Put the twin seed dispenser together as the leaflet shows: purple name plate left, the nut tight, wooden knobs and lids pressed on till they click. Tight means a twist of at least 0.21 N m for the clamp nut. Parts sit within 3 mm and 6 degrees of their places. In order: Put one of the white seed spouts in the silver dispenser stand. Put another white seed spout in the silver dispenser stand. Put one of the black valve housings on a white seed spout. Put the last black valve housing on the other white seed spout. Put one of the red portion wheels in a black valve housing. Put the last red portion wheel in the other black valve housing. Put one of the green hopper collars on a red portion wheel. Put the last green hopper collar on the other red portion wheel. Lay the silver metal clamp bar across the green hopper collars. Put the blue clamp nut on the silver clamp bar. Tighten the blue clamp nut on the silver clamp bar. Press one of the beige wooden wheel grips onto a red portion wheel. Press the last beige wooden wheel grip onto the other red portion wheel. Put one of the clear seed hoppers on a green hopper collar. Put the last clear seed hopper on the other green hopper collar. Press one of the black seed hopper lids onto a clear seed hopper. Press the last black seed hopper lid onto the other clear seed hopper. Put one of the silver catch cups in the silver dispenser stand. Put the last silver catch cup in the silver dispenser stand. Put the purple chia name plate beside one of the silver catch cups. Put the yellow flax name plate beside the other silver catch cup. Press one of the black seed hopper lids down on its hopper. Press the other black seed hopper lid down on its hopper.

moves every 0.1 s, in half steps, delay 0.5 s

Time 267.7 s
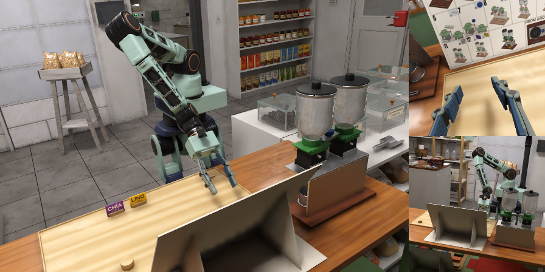C524 R501646466539563433413500450065e431528525

R377496504503500502500
R377494504503500502500
R379494505503500502500
R378494507503500502500
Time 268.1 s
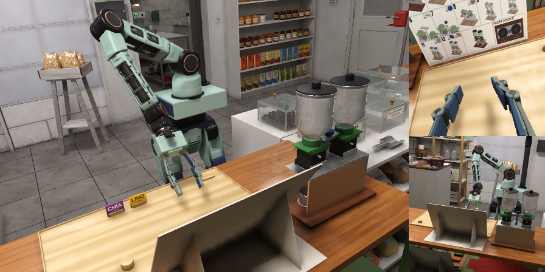C524 R474644465538566435413500450065e413526543

R381494506504498501500
R385496507
R405502506502500501500
R431510505
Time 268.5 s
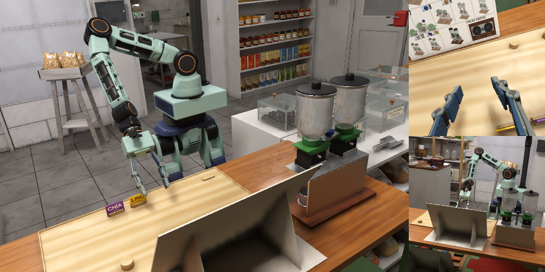C524 R446642466537568437414500450065e396533565

R462526502
R484538501
R498526499502500501500
R501508498
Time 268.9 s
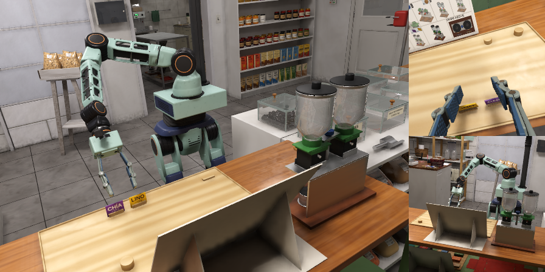C524 R420641467537570439414500449065e387547585

hold
hold
R501516496
R503532490
